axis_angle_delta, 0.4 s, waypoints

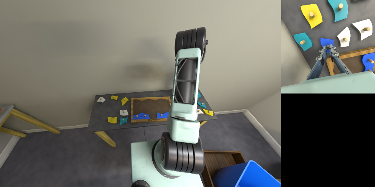R 477 -247 42, -1 0 -100, -100 3 1, 11. Base. Camera -5 127 741, 62 -6 -78, -10 -99 0

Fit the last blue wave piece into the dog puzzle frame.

position: 0.0 0.1 1.6; gripper: 0.7
base: 0.0 0.0 0.0
